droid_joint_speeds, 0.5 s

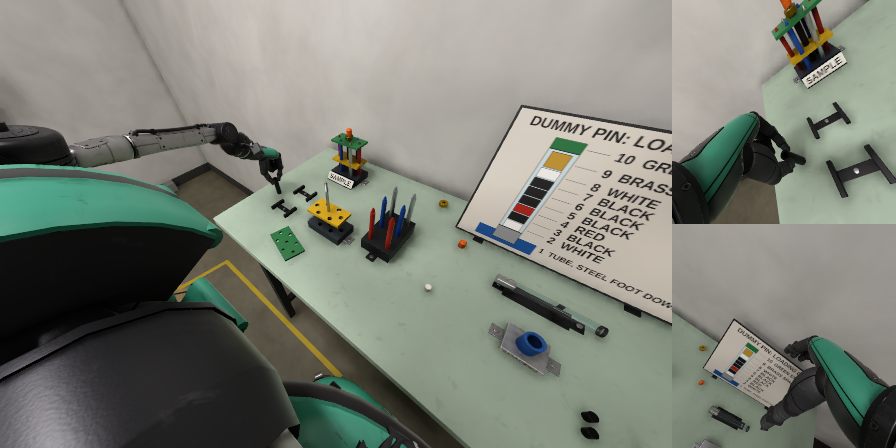R joints 122 25 -78 72 -100 95 -134, 564 -88 1314, 0 0 -100, 100 0 0, 96, tips 15 -12 123, 21 106 124, 4 106 125, -13 107 122, -28 104 102. L joints 82 95 -96 81 104 -36 -16, 443 610 910, 1 0 -100, -100 -7 -1, 2, tips 15 -34 124, 16 -58 125, 6 -43 71, -10 -40 63, -21 -39 57. Torso joints 286. Base. Head 39 43. Camera 100 52 1340, 51 45 -73, 62 -78 -5

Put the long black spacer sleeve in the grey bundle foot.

[0.00, 0.00, 0.00, 0.00, 0.00, 0.00, 0.00, 0.00, 0.000, 0.000, 0.000, 0.000, 0.000, 0.000, 0.000, 0.000, 0.000, 0.000, 0.000, 0.000, 0.000, 0.000, 0.000, 0.03, 0.03, 0.07, 0.04, -0.05, -0.09, 0.04, 1.00, 0.000, 0.000, 0.000, 0.000, 0.000, 0.000, 0.000, 0.000, -0.008, 0.000, -0.001, -0.008, 0.000, -0.002, -0.008, 0.000, 0.000, 0.000, 0.000, 0.00, 0.00]
